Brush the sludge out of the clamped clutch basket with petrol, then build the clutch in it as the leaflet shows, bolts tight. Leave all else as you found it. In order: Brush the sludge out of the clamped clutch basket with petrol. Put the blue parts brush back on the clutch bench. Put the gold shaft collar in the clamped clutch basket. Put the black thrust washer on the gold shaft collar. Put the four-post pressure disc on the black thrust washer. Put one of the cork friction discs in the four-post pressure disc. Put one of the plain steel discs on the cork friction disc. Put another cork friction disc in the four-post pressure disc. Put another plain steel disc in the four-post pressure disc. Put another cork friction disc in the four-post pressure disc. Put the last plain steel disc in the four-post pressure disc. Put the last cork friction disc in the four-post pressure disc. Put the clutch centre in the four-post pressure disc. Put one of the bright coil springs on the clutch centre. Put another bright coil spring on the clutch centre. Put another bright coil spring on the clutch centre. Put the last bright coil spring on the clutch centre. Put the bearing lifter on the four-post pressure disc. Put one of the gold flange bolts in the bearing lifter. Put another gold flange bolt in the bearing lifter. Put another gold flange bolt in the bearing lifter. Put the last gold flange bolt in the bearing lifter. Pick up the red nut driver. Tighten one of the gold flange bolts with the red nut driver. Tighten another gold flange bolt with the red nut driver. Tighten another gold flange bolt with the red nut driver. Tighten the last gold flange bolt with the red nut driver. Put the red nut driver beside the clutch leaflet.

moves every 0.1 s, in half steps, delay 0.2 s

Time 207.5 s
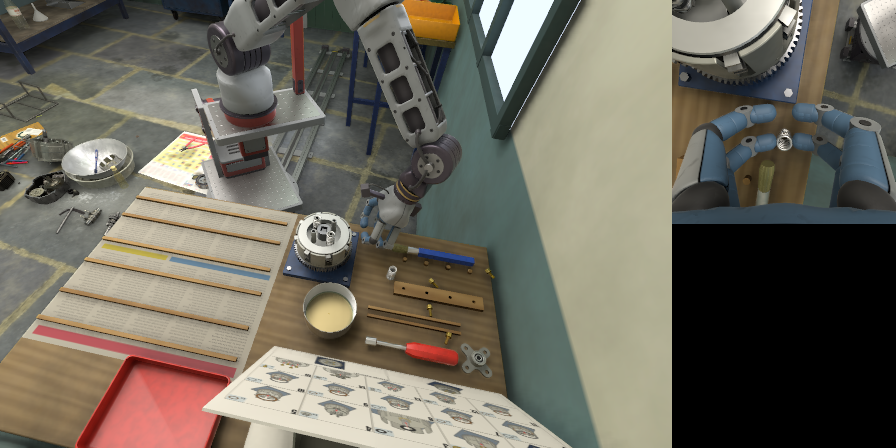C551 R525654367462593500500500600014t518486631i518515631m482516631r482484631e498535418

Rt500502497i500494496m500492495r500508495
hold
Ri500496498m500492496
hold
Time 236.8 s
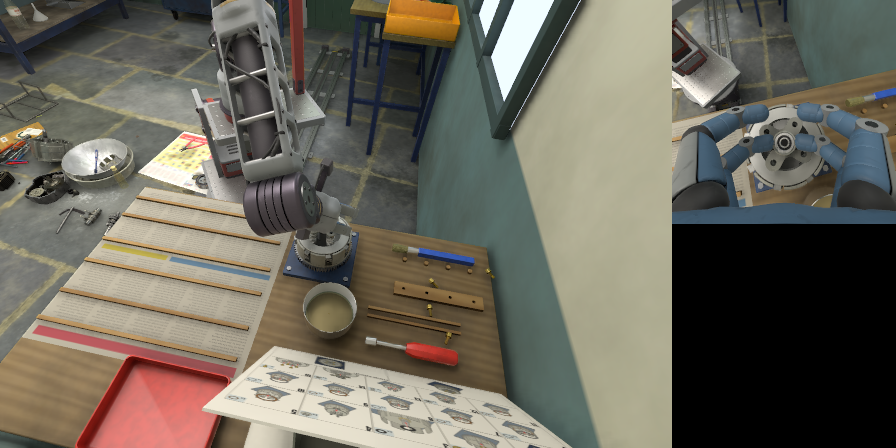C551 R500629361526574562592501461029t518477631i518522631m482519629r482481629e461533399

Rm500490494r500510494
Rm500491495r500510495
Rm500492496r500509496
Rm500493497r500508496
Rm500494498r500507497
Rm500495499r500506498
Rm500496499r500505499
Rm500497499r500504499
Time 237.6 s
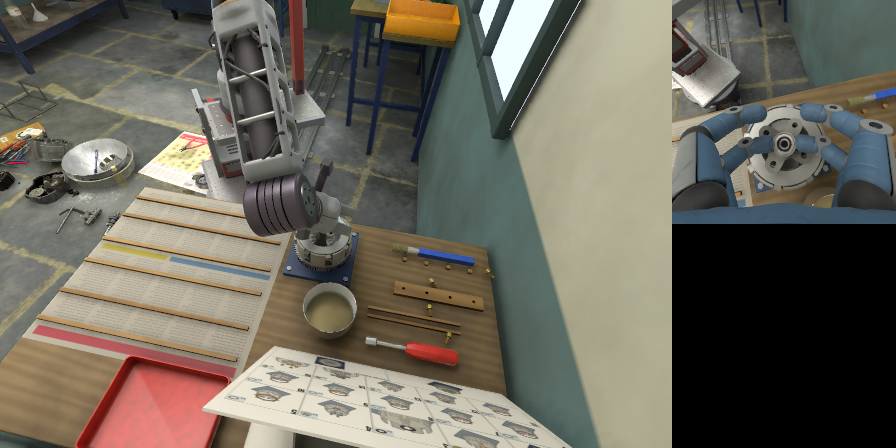C551 R500629361526574562592501461032t518476631i518524631m482519627r482481627e461533399

Rm500497500r500503500
Rm500498500r500503500
Rm500499500r500502500
Rm500499500r500501500
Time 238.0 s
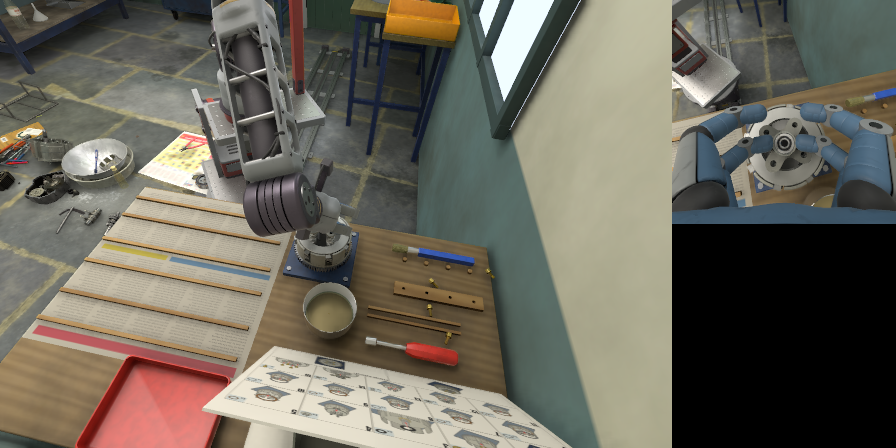C551 R500629361526574562592501461032t518476631i518524631m482519628r482481628e461533399

Rm500500501r500501500
Rm500501501r500499501
Rm500502501
Rr500498501
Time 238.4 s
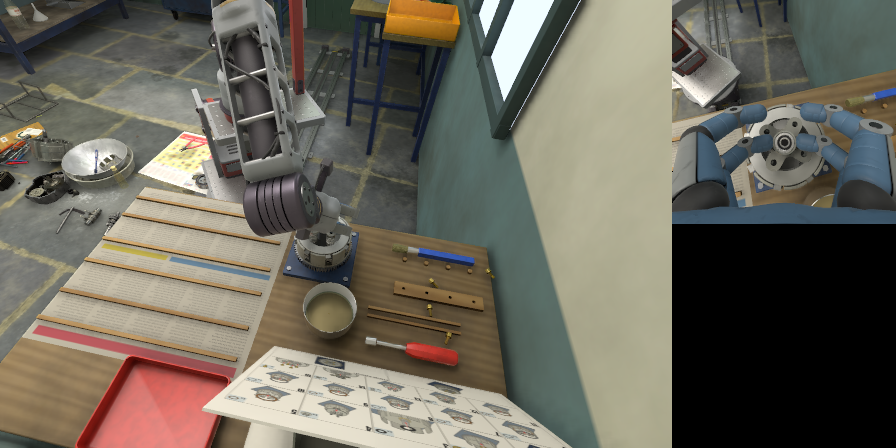C551 R500629361526574562592501461032t518476631i518524631m482520630r482480629e461533399

Rm500502500r500498500
Rm500502501r500497501
Rt500499500i500501500m500503500r500496500
Rm500503500
hold
Rr500499500
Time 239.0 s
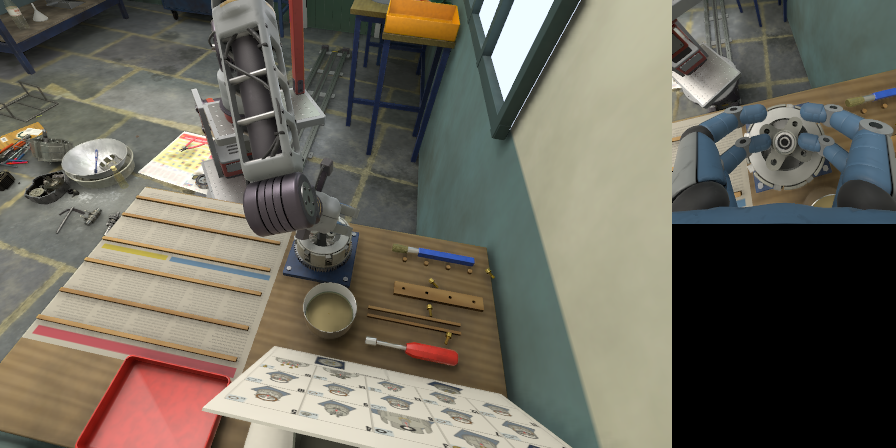C551 R500629361526574562592501461033t518476631i518524631m482523631r482477631e461533399

hold
hold
R506480498492500500500t500505500i500496500m500497500r500503500
R514462492482498503500t500506500i500495500m500495500r500505500
R540470474465496508500i500495500
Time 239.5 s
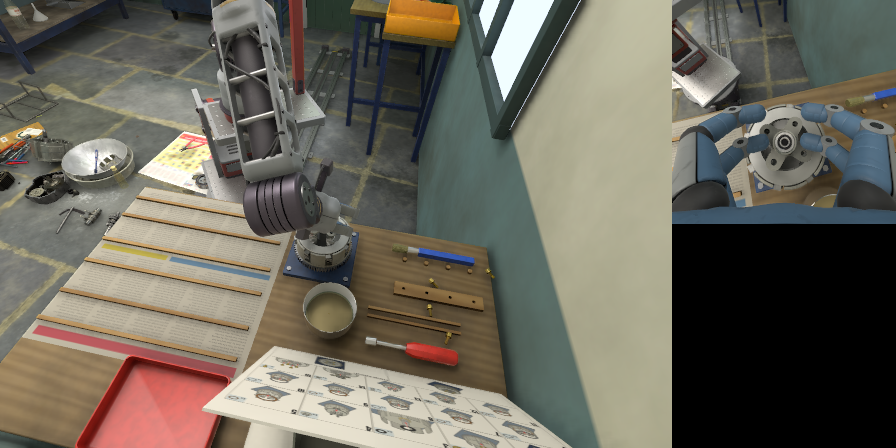C551 R500629361526574562592501461034t518475631i518525631m482526630r482475630e461533399

R567498451449494511500i500495500m500495500r500505500
R582514445445492512500t500501500i500495500m500495500r500505500
R583524442448492513500t500502500m500495500
R584532440451494512500t500503500
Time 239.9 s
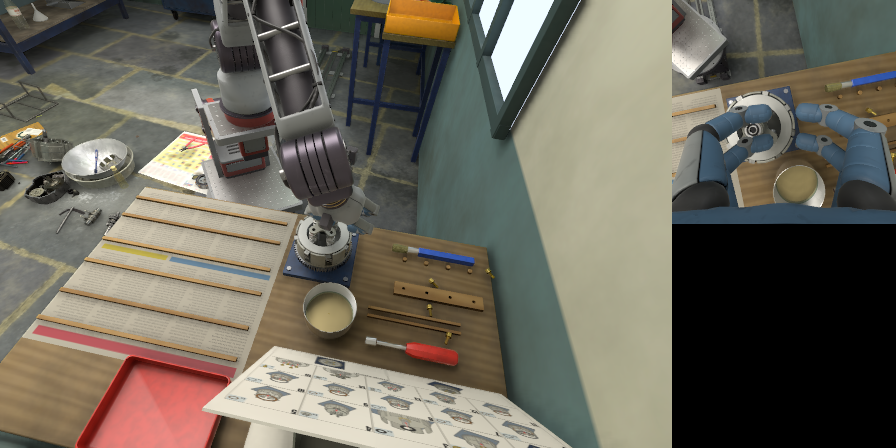C551 R511625353519591538594495465023t518481631i518519631m482520630r482480630e466526406

R583538440453494512500t500499500i500498499m500499500
R581542443455494511500t500502498i500494497m500495498r500506498
R581544443455494511500t500501500i500500499m500499500r500501500
R581548443456494513500t500503499i500496499m500496499r500504499
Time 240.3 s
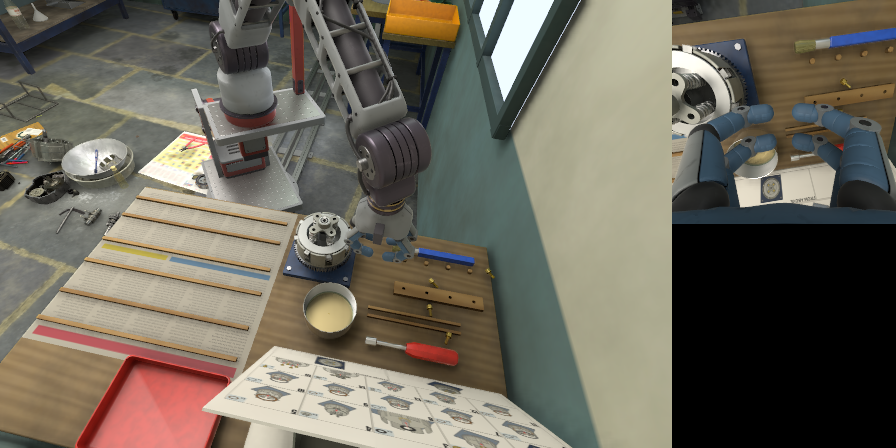C551 R528633340508600505596493473018t518482631i518516631m482516630r482484630e477529409

R578552446455494515500t500501501i500503501m500502501r500498501
R574556447453494516500
R567558451453494516500i500503501
R549554467460494514500
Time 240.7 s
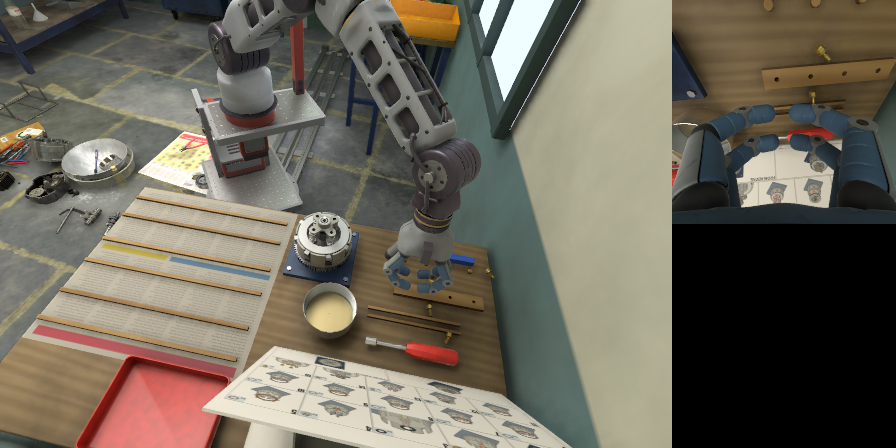C551 R545642326499596473598496479014t518484630i518514630m482514630r482486630e491539409

R528544481470496511500
R512526492481498506500
R505512496
R502504499496500501500
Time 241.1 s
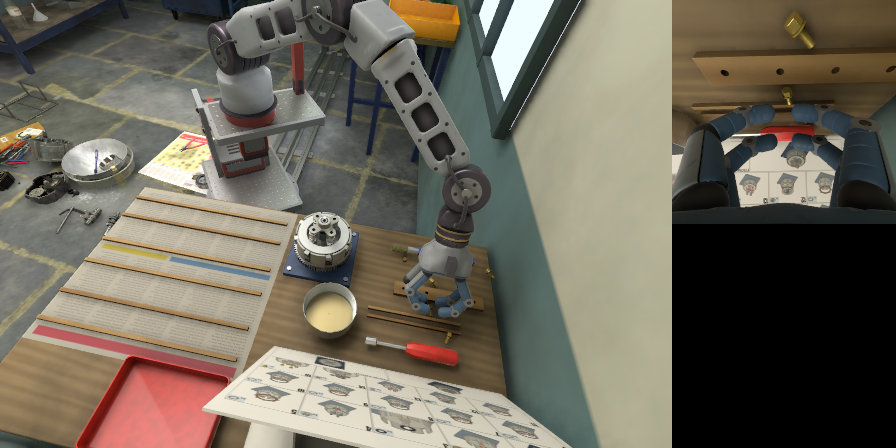C551 R554652319491586450599500483016t518484631i518516630m482516630r482485630e502551410

R500504500
hold
hold
hold
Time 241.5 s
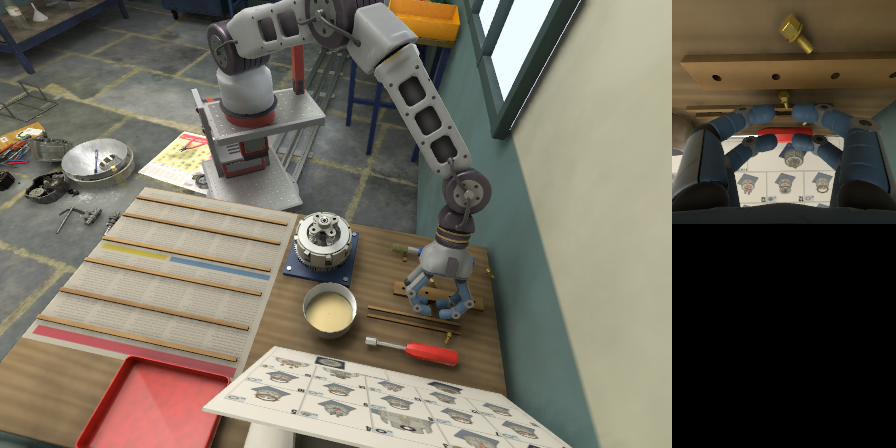C551 R554653319491585447599500484016t518484631i518516630m482516630r482485630e504552410

R501506498508492500500
R503510497516484497500
R503512495520482496500
R501514498518484497500
R501520498510490499500
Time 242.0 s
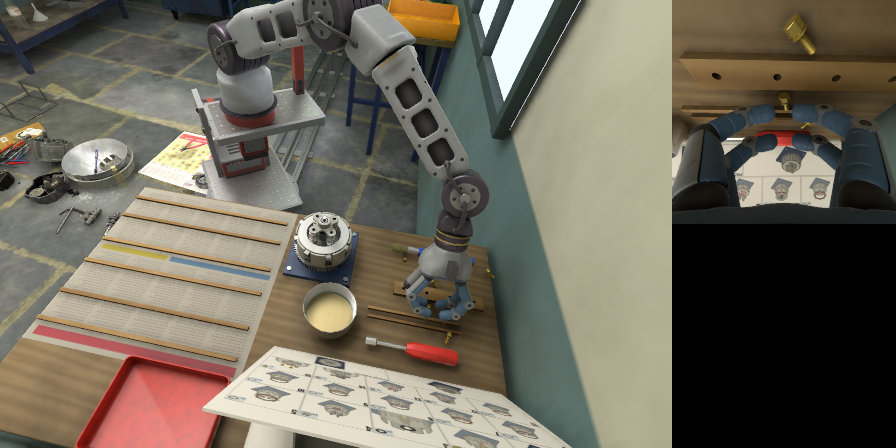C551 R555654319494588452599500489016t518484631i518516630m482516630r482485630e503552408

R500522500504496501500
R501516502
R500504500
hold
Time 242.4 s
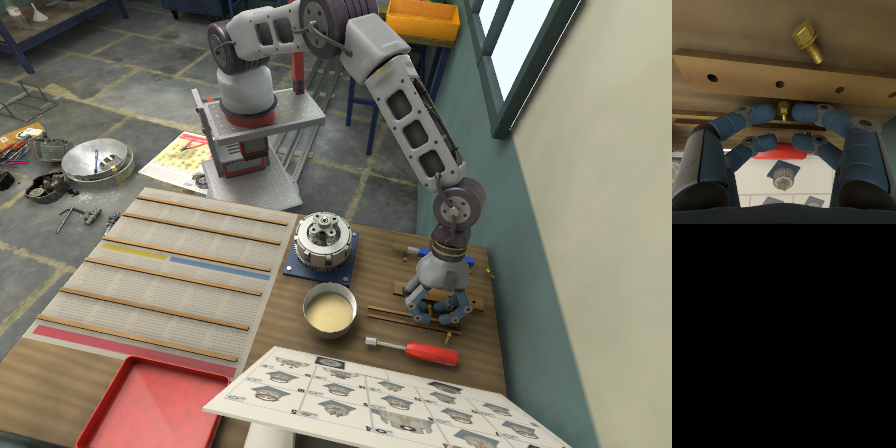C551 R555658319499591460600500497016t518484631i518516630m482516630r482485630e501555406

hold
Rt500504500i500497500m500497500r500503500
Rt500505500i500496500m500495500r500505500
Ri500495500
Rt500503500i500496500m500495500r500505500
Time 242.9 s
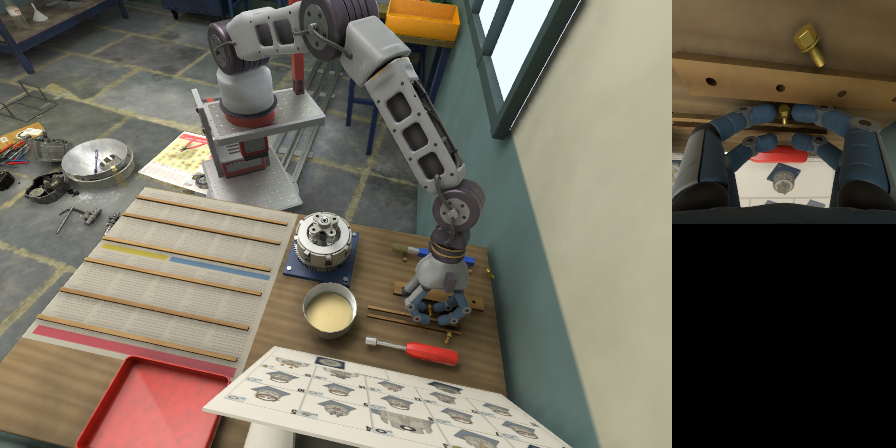C551 R555659319499592460600500497013t518486630i518515630m482515630r482486630e502556406

Rt500498500i500501500m500495500r500505500
Rm500495500r500505500
Rt500498500m500495500r500505500
Rt500501500i500498500m500499499r500501499
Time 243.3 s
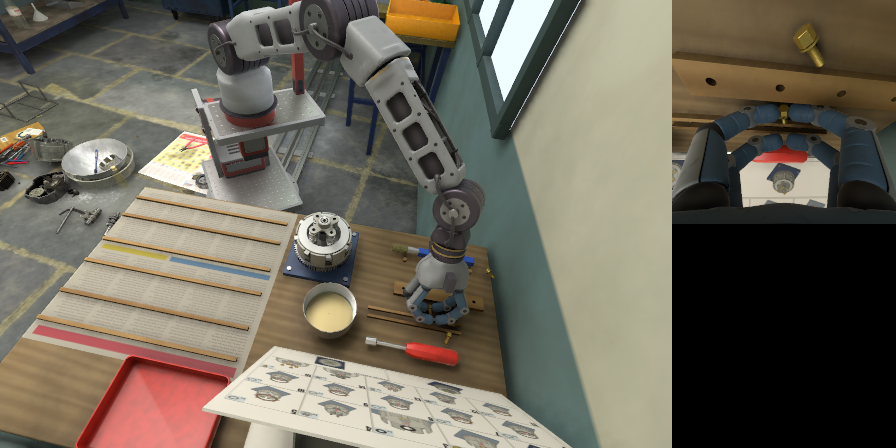C551 R555659319499592460600500497009t518488630i518513630m482509631r482491630e502556406

Rt500503500i500496499m500498498r500502498
hold
R500496500
R500488500i500497499m500498499r500502499
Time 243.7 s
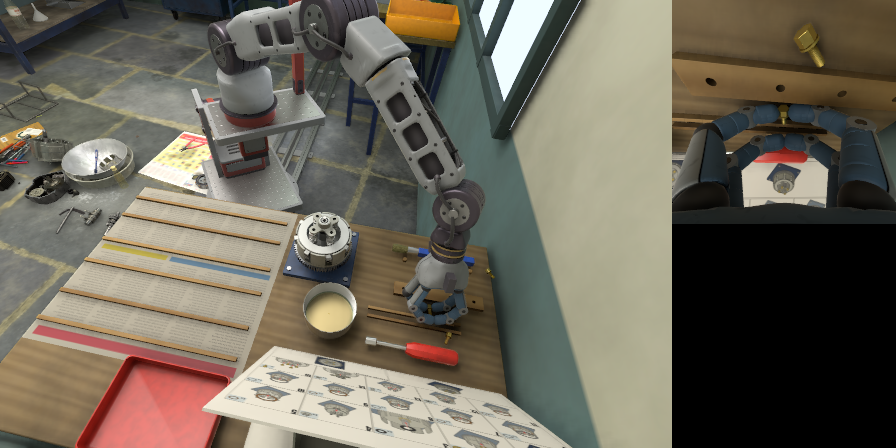C551 R555659319499592460600500497009t518488630i518512630m482507630r482493630e502556406

R500480500t500502499
R500478500i500497499m500497499
R500484500r500503499
hold
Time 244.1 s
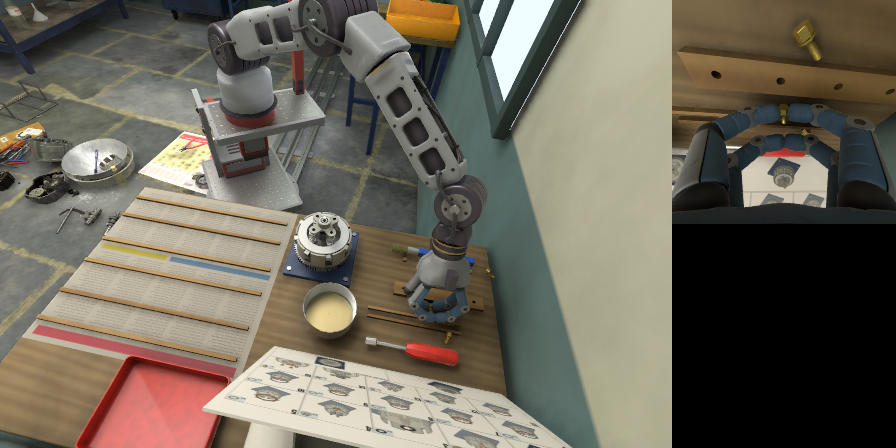C551 R555656319499591460600500497007t518489630i518511630m482507630r482493630e501554406

hold
hold
R487482504511508486500
R470464511524516474500t500503499i500496499
R442448521534522467500i500495498m500496498r500504498
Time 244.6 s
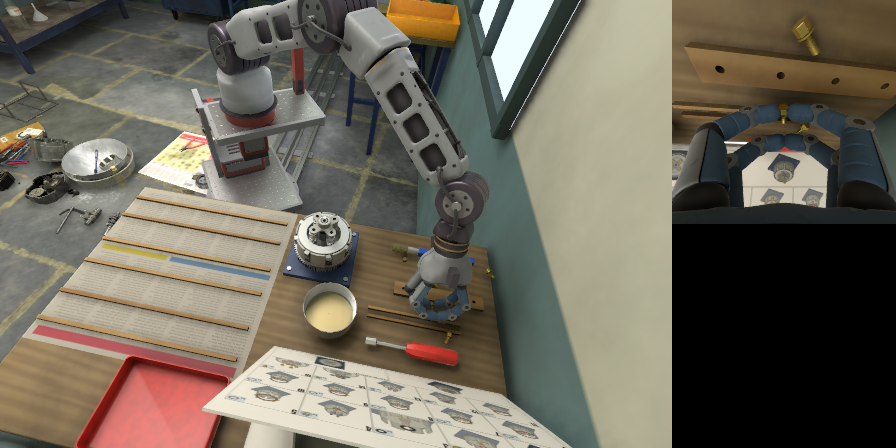C551 R555654319499592460600500497007t518489630i518511630m482507630r482494630e501553406

R425446535541526463500t500504498
R412444541544526464500i500494496m500495497r500505497
R408452542545524468500t500504497i500493496m500494497r500506497
R406454542543524471500t500505497i500492496m500493497r500507497
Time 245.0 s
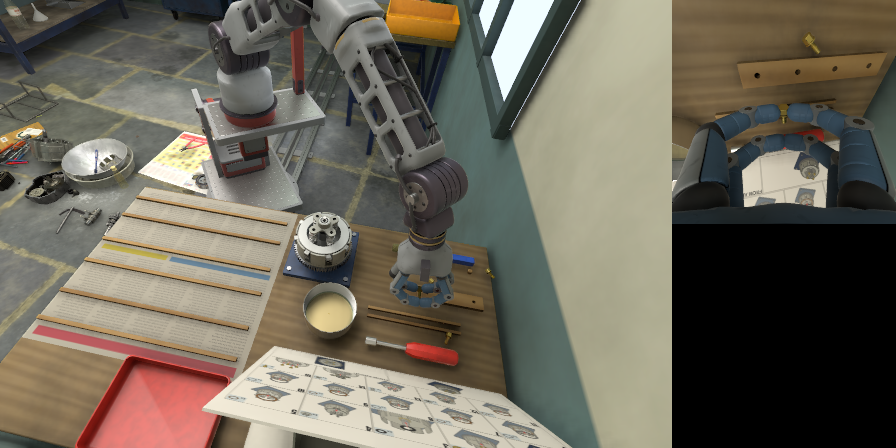C551 R547647323512596477597483483006t518489631i518511631m482506630r482494630e488540405

R405456545544524472500i500491495m500493496r500507496
R403460547547524474500
R401464546549524475500
R401468546554522478500
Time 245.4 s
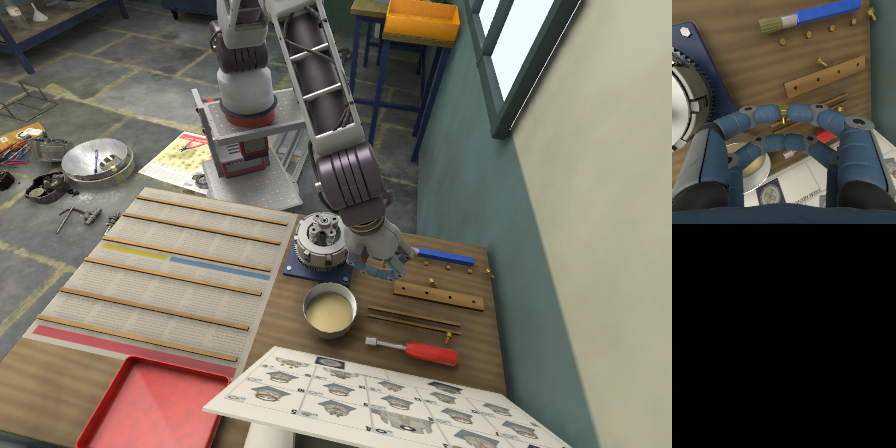C551 R525635335536593505584470455006t518489631i518511631m482506630r482494630e470529405

R401474548556520479500
R405486547563520479500
R414496540563520479500
R443516525550514485500
